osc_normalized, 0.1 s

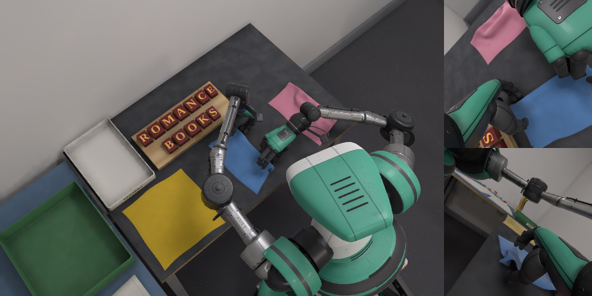R 433 -24 36, 0 52 -86, 1 86 52, 55, tips 15 7 124, 23 77 126, 6 77 125, -10 40 66, -21 39 59. L 591 -23 37, 0 53 -85, 1 85 53, 49, tips 15 -17 124, 23 -81 125, 7 -80 126, -10 -40 66, -22 -39 60. Base. Camera -14 478 1520, 36 -25 -90, -63 -77 -4

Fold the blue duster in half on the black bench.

[-0.001, -0.016, 0.034, -0.045, 0.001, 0.000, -0.10, -0.002, 0.032, 0.000, 0.000, 0.000, 0.000, 0.000, 0.000, 0.000, 0.000, 0.000, 0.000, 0.000, 0.000, 0.000, -0.001, -0.017, 0.032, -0.043, -0.001, 0.000, 0.04, 0.000, 0.000, 0.000, -0.002, 0.009, 0.000, 0.000, 0.000, 0.000, 0.000, 0.000, 0.000, 0.000, 0.000, 0.000, 0.000, 0.000, 0.000]
